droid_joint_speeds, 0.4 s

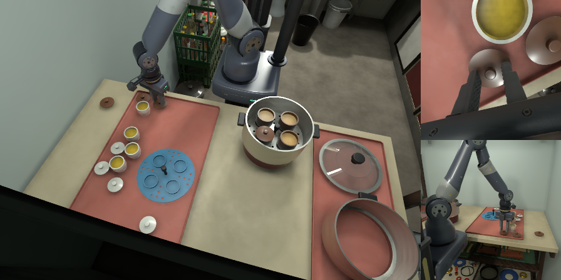R joints 52 37 105 -1 39 -35, 293 -297 36, -1 0 -100, -28 -96 0, 30. Torso joints 476. Base. Camera 835 60 738, -50 -12 -86, -25 97 1

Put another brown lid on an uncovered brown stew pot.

[0.00, 0.03, 0.00, 0.00, -0.03, 0.00, 1.00, 0.000, 0.000, 0.000, 0.000]
